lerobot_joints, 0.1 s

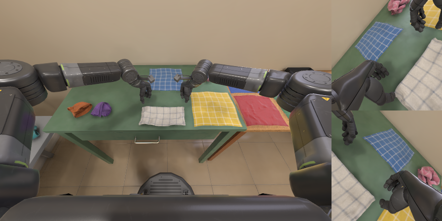R joints 88 33 -99 87 73 -60 48, 536 -111 920, -25 0 -97, 94 24 -24, 32, tips 15 24 124, 21 70 125, 4 70 126, -13 71 122, -28 72 109. L joints 94 32 -109 86 82 -52 40, 535 115 920, -25 2 -97, -91 35 24, 50, tips 15 -14 124, 21 -79 126, 4 -79 125, -12 -79 122, -28 -82 109. Torso joints 331. Base. Head 0 52. Camera 77 0 1414, 60 0 -80, 0 -100 0
{"right_j1.pos": 87.9, "right_j2.pos": 32.6, "right_j3.pos": -99.3, "right_j4.pos": 87.2, "right_j5.pos": 73.2, "right_j6.pos": -59.9, "right_j7.pos": 47.6, "right_grip.pos": 33, "right_thumb_x.pos": 14.9, "right_thumb_y.pos": 23.6, "right_thumb_z.pos": 124.3, "right_index_x.pos": 21.1, "right_index_y.pos": 70.2, "right_index_z.pos": 125.4, "right_middle_x.pos": 3.8, "right_middle_y.pos": 70.2, "right_middle_z.pos": 125.7, "right_ring_x.pos": -12.5, "right_ring_y.pos": 70.9, "right_ring_z.pos": 121.6, "right_little_x.pos": -27.8, "right_little_y.pos": 72.4, "right_little_z.pos": 109.2, "left_j1.pos": 94.2, "left_j2.pos": 32.0, "left_j3.pos": -108.9, "left_j4.pos": 86.4, "left_j5.pos": 81.8, "left_j6.pos": -52.3, "left_j7.pos": 39.8, "left_grip.pos": 52, "left_thumb_x.pos": 14.8, "left_thumb_y.pos": -14.3, "left_thumb_z.pos": 124.3, "left_index_x.pos": 20.7, "left_index_y.pos": -78.7, "left_index_z.pos": 125.7, "left_middle_x.pos": 4.0, "left_middle_y.pos": -79.1, "left_middle_z.pos": 125.1, "left_ring_x.pos": -12.5, "left_ring_y.pos": -79.2, "left_ring_z.pos": 122.1, "left_little_x.pos": -27.8, "left_little_y.pos": -81.7, "left_little_z.pos": 109.1, "t1.pos": 331.0, "forward.pos": 0.0, "left.pos": 0.0, "turn_left.pos": 0.0, "pan.pos": 0.0, "tilt.pos": 51.9}

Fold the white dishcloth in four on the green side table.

{"right_j1.pos": 88.8, "right_j2.pos": 37.2, "right_j3.pos": -99.4, "right_j4.pos": 93.3, "right_j5.pos": 68.9, "right_j6.pos": -57.9, "right_j7.pos": 48.0, "right_grip.pos": 33, "right_thumb_x.pos": 15.0, "right_thumb_y.pos": 23.3, "right_thumb_z.pos": 124.4, "right_index_x.pos": 21.1, "right_index_y.pos": 70.3, "right_index_z.pos": 125.4, "right_middle_x.pos": 3.8, "right_middle_y.pos": 70.3, "right_middle_z.pos": 125.6, "right_ring_x.pos": -12.5, "right_ring_y.pos": 70.9, "right_ring_z.pos": 121.5, "right_little_x.pos": -27.7, "right_little_y.pos": 72.6, "right_little_z.pos": 109.2, "left_j1.pos": 94.5, "left_j2.pos": 33.8, "left_j3.pos": -108.3, "left_j4.pos": 90.9, "left_j5.pos": 78.8, "left_j6.pos": -49.3, "left_j7.pos": 37.1, "left_grip.pos": 52, "left_thumb_x.pos": 14.9, "left_thumb_y.pos": -14.2, "left_thumb_z.pos": 124.3, "left_index_x.pos": 20.6, "left_index_y.pos": -78.8, "left_index_z.pos": 125.7, "left_middle_x.pos": 4.1, "left_middle_y.pos": -79.0, "left_middle_z.pos": 125.0, "left_ring_x.pos": -12.7, "left_ring_y.pos": -78.9, "left_ring_z.pos": 122.1, "left_little_x.pos": -27.8, "left_little_y.pos": -81.9, "left_little_z.pos": 109.1, "t1.pos": 331.1, "forward.pos": 0.1, "left.pos": 0.2, "turn_left.pos": 0.0, "pan.pos": -0.1, "tilt.pos": 51.9}
